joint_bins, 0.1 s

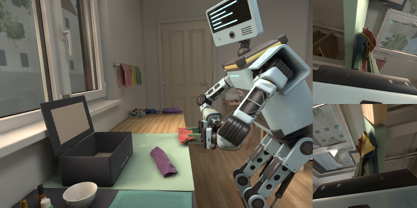R joints 78 28 -120 113 -54 -92 23, 431 -71 36, 97 24 -1, -1 -1 -100, 7. L joints 74 30 -116 113 -56 -89 20, 428 70 35, 97 -24 -1, 1 -1 100, 15. Torso joints 410. Base. Camera 479 1142 389, 13 -98 -14, -99 -12 -5

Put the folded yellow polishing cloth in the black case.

133 129 127 134 133 127 126 15 131 130 130 134 133 129 124 27 128 128 128 128
